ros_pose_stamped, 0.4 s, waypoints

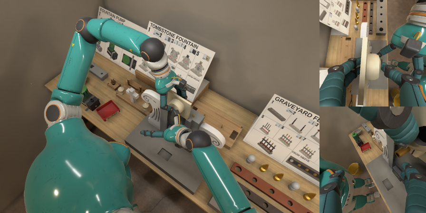R 332 -5 331, -5 72 -69, 95 -17 -25, 126, tips 0 -75 145, 12 74 147, -12 74 147. L 404 4 415, 15 -40 -90, -96 -29 -3, 31, tips 0 24 145, 12 -25 147, -12 -24 147. Base. Camera 107 -317 1063, 31 45 -83, 82 -57 0
right_pose: {position: {x: 0.3319, y: -0.0052, z: 0.3306}, orientation: {x: -0.736, y: -0.550, z: -0.213, w: 0.331}}
right_gripper: {position: 0.1261}
right_thumb: {thumb_x: 0.0000, thumb_y: -0.0746, thumb_z: 0.1454}
right_index: {index_x: 0.0115, index_y: 0.0740, index_z: 0.1471}
right_middle: {middle_x: -0.0115, middle_y: 0.0738, middle_z: 0.1468}
left_pose: {position: {x: 0.4042, y: 0.0038, z: 0.4151}, orientation: {x: 0.781, y: -0.585, z: 0.185, w: 0.118}}
left_gripper: {position: 0.0314}
left_thumb: {thumb_x: 0.0000, thumb_y: 0.0238, thumb_z: 0.1454}
left_index: {index_x: 0.0115, index_y: -0.0249, index_z: 0.1466}
left_middle: {middle_x: -0.0115, middle_y: -0.0245, middle_z: 0.1466}
base: {forward: 0.0000, left: 0.0000, turn_left: 0.000}

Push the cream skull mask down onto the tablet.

right_pose: {position: {x: 0.3318, y: -0.0053, z: 0.3308}, orientation: {x: -0.736, y: -0.550, z: -0.214, w: 0.331}}
right_thumb: {thumb_x: 0.0000, thumb_y: -0.0747, thumb_z: 0.1454}
right_index: {index_x: 0.0115, index_y: 0.0739, index_z: 0.1471}
right_middle: {middle_x: -0.0115, middle_y: 0.0737, middle_z: 0.1469}
left_pose: {position: {x: 0.4042, y: 0.0037, z: 0.4047}, orientation: {x: 0.780, y: -0.586, z: 0.184, w: 0.119}}
left_gripper: {position: 0.0168}
left_thumb: {thumb_x: 0.0000, thumb_y: 0.0147, thumb_z: 0.1425}
left_index: {index_x: 0.0115, index_y: -0.0180, index_z: 0.1448}
left_middle: {middle_x: -0.0115, middle_y: -0.0166, middle_z: 0.1443}
